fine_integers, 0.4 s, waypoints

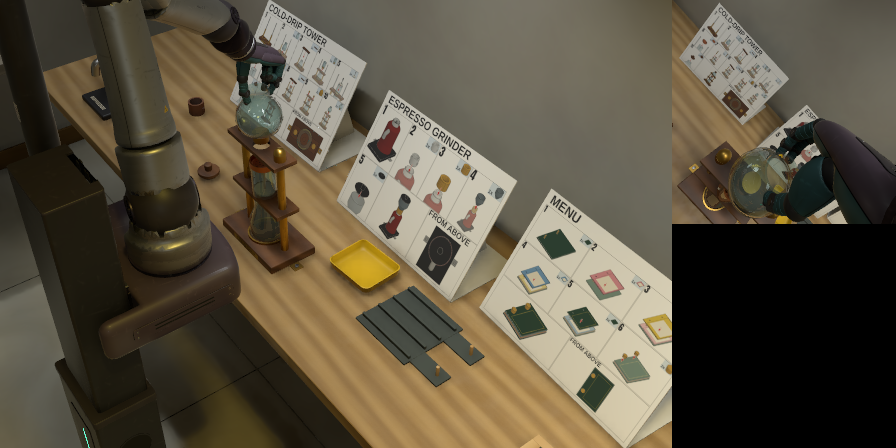R 420 289 401, -2 0 -100, 96 26 -2, 43, tips 16 13 124, 24 71 125, 6 71 125, -10 43 56, -22 42 51. Base. Camera -359 -1049 1377, 44 61 -65, 81 -59 0
41951,28864,40082,-19003,-24865,232,4345,1634,1276,12430,2372,7142,12541,587,7100,12511,-1004,4298,5568,-2204,4155,5056,0,0,0

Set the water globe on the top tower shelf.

42101,28864,37999,-18843,-24879,392,2876,1642,3476,12127,2277,6032,12342,636,6035,12204,-1015,4319,5555,-2144,4182,5142,-1,-30,-1
